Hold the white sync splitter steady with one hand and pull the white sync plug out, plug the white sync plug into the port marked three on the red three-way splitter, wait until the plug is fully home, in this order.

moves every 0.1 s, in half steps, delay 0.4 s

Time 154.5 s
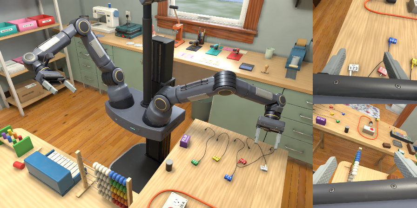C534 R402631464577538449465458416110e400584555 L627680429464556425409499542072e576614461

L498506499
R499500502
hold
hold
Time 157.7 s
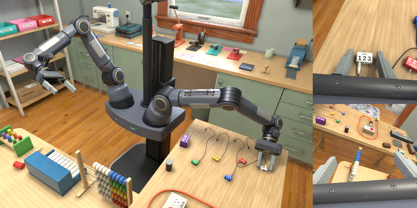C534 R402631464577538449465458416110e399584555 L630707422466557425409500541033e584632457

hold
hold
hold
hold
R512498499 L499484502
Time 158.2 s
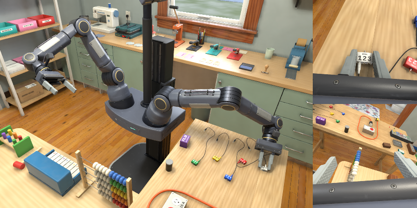C534 R402631464577538449465458416110e399584555 L630707422466557425409500541029e584632457

R527496494502500496495 L499468502
R547494488509502491500 L499442502500498504500
R566492481516504485490 L497418501501494512500e483462503
R578490478521506479500 L499398502502490521500e481458507
R578490478524508476484 L498394499503486528500
R578490478525506474500 L499392502502484529500
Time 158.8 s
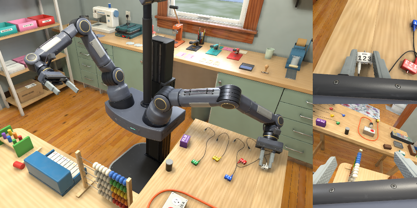C534 R406631463578537449464460416110e400584555 L630702422466557425409499540029e583630458

R578490478525506474494 L497388501501484531500
R578490478525508474500 L498386499500484533500
R578488478523508473495 L500390500501484531500e489462530
R578490478522506475500 L497392501499484530500
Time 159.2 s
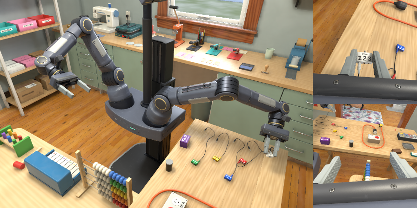C534 R423629457581533451455481413094e403582554 L630681422464553423407483532029e579621459

R576490477524506476494 L496390500499484530500
R576488477525508474500 L489390495499484530500
R576488477525508474494 L481392494499484530500
R576490477525508474500 L468396488499486532500
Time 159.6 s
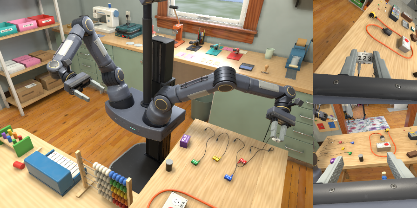C534 R443626451585524453449510414083e405582550 L629654422462544419411458519029e575610466

R576490477523508473494 L455402482499488532500
R579488476523506473500 L438412476500488533500
R574490477524506476495 L426428473501490531500
R572490476524508476500 L416444467500492529500
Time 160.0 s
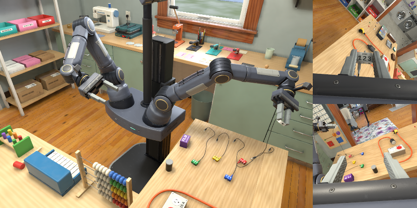C534 R458624446586518452449533421071e407582547 L627633420463537415420441509029e571604469

R577488476525508474494 L408456465499492530500
R574488477523508473500 L406470464501492531500
R576488477523508473494e530506463 L401480462501494531500
R574488477524506476500 L403488463502494529500
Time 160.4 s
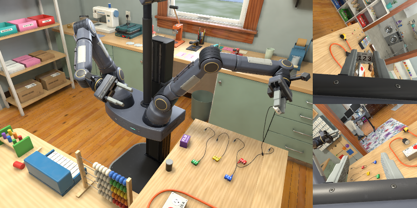C534 R475623440586510451454557432060e410582540 L612615414463527411436423503029e559592471

R577488476524506476494 L402490464502494529500
R574488477525508474500 L399492470502494529500
R574490477524508476495 L401496477502496529500
R577490476522508475500 L403500491502498525500
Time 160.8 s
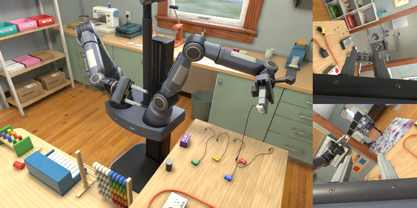C534 R492620435585503447464577447048e415583532 L591610405462518409456410500029e542582479

R575490475523508473494 L414504505502500516500
R574488477525508474500 L438504511501500507500
R574488477524508476494 L462502511
R572490476522508475500 L483500508500502500500
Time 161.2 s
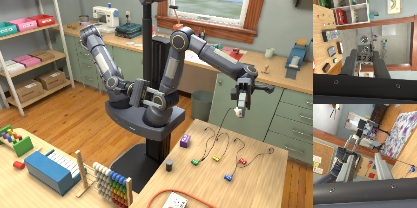C534 R512618428582497443480592467037e424587521 L567609398463511408480402497029e528576494

R573490474523508473495
R575488470523508473500e572520478
R573486465521508477500e573524478 L500498504
R572486458516506483500e568534471
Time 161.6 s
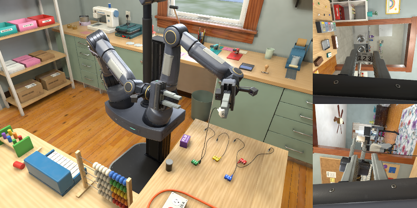C534 R526617423578493438495599483025e432589515 L558610400463510408483402496029e523576500

R564488455509504489500e561542468
R544490465e545536474
R525492478498502499497
R509492491
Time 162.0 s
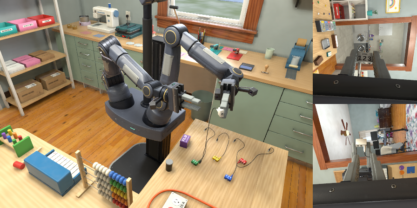C534 R543615415573491433513599501020e446594509 L558610400462510408483402497029e523576500

R501496498500500500500
R497498501500500500497
R497498501
hold
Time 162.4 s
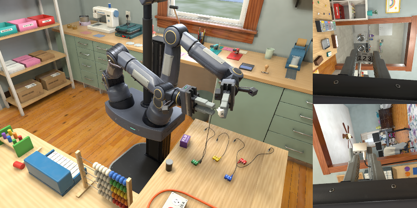C534 R552614408572490431517599504020e456601503 L558610400462510408483402497029e523576500

hold
hold
hold
hold
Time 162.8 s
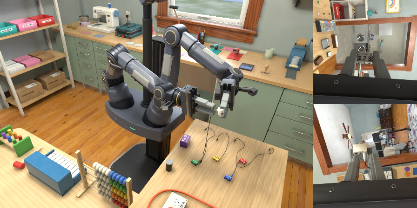C534 R552613408572490431517599504020e456602503 L558610400462510408483402497029e523576500

hold
hold
hold
R498496505
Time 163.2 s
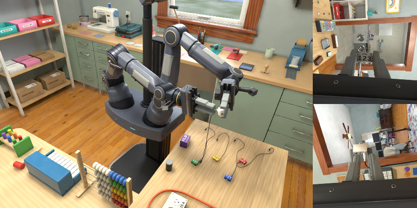C534 R552613408572490431517599504017e457602503 L558610400462510408483402497029e523576500

hold
hold
hold
R504498495
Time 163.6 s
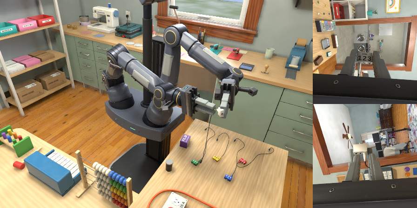C534 R552613408572490431517599504017e456602503 L558610400462510408483402497029e523576500

R508498486501498498497
R510500483
R508498486
R504496495
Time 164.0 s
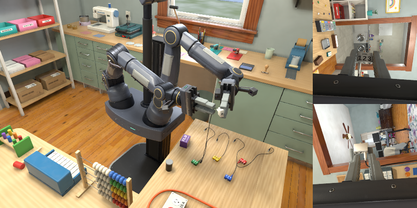C534 R553613407572490431517599504017e457602503 L558610400462510408483402497029e523576500

R502498501
hold
R499498502498500499486
hold
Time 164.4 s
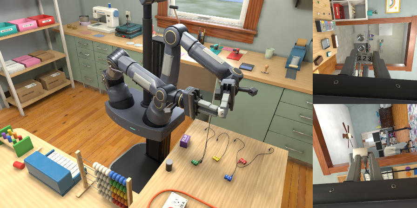C534 R555613404573490432517598504014e457606499 L558610400462510408483402497029e523576500

R498498504500500500500
R498498504
hold
hold
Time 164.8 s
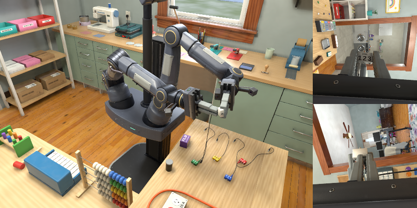C534 R555613404573490432518598504005e457607499 L558610400462510408483402497029e523576500

R499498508
R496498514
R496498523
R494498528
R493498525
R495498520
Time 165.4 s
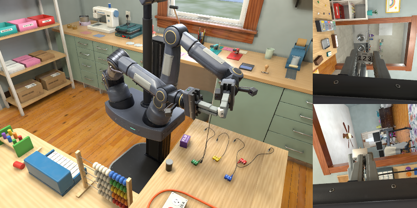C534 R555613404572490432517598504004e457606500 L557610400461510408483402497029e523576500

R499498513
hold
hold
hold
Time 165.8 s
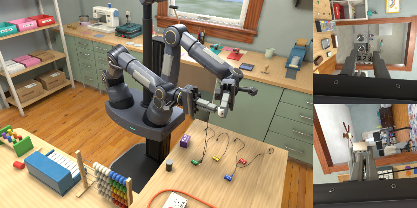C534 R554613409573490432517598504004e457602503 L558610400462510408483402497029e523576500

hold
hold
hold
hold
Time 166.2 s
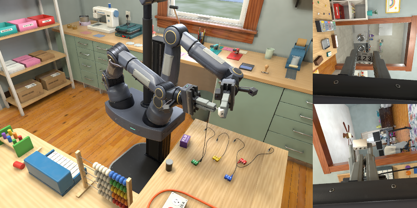C534 R554613410572490432517598504004e457601504 L558610400462510408483402497029e523576500

hold
hold
hold
hold
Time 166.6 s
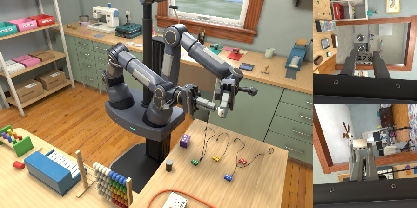C534 R554613410573490432517598504004e457601504 L558610400462510408483402497029e523576500

hold
hold
hold
hold
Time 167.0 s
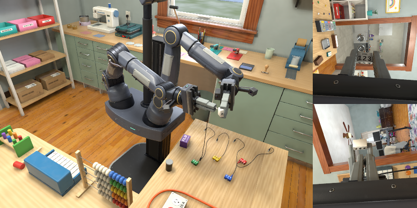C534 R554613410573490432517598504004e457601504 L558610400462510408483402497029e523576500

R489500510 L512496499
R477502518 L528496495
R464500526493496506500 L553508493500500496500
R458500529488492512500 L572526497499500487500
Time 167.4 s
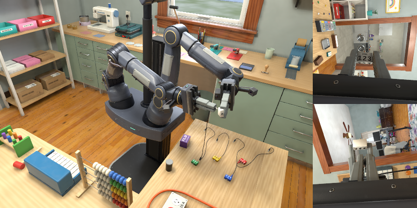C534 R554613410573490432517598504004e457601504 L558610400462510408483402497029e523576500

R463496527485490513500 L571546508497506477500
R469494521484488515500 L563562520496510470500
R471494515484488517500 L556570526496510465500
R467492514484488517500e450502493 L555572525497512463500
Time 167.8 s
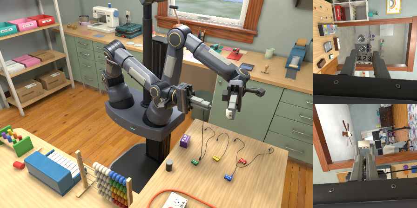C534 R547614415575490434513599500004e449597506 L568613398462512408478402496029e530577492

R467492514484488517500e454504495 L555570525496512465500
R468492512484488517500e457506494 L556572526496512465500
R468490512483488514500e463504499 L556572527499512464500
R467490514483486514500 L556572526499512464500
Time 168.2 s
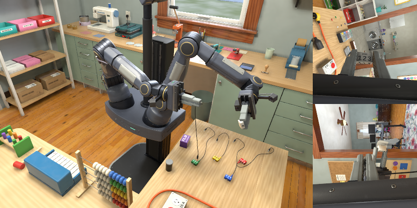C534 R541613418580492441503599490004e441597505 L580626402459518411457410501029e538580483

R467492514484486517500 L555572525496512465500e556540473
R468492512484488517500 L555570525496512465500
R470492513484488517500 L556570526498512466500
R470494513484488517500 L555570525498512466500
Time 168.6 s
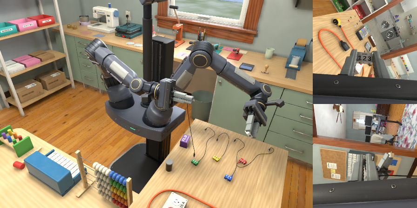C534 R534611420586494449493597477004e431597505 L593642407457528414435424508029e549587472

R468492512482488516500 L556572526497512463500
R466492511482488516500 L558572526497514463500
R466494511484488517500 L557570524499514464500
R467494514484488517500 L557572524499512464500
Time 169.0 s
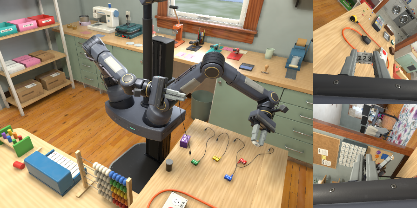C534 R527610422591500458483592465004e428595508 L605658412457538418419444517029e561596467

R468492512484490515500 L551572523496512465500
R465492510484490515500 L547576521496514465500
R466494511484488517500 L539580515498514466500
R466494511484488517500 L531586514497514468500
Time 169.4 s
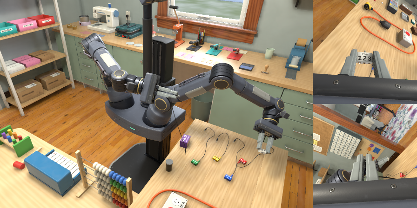C534 R520609424594507466476584451004e426592511 L618674417460547422409468527029e572607464

R468492512484488515500 L519580511498510479500
R466492511482488516500 L510568507500504489500
R466494511482488516500 L503548503500500496500
R466494511484488515500 L499528502499500497515
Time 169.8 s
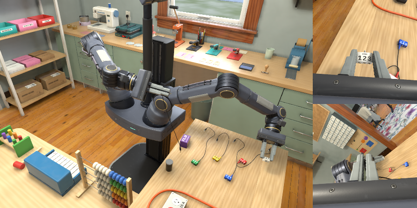C534 R513607426595515472471574439004e425591513 L628692421465555425408493538029e580619463

R466492511484488515500 L499512502500500500500
R465494510484488517500 L499502502
R466494511484488517500
R466494511484488517500
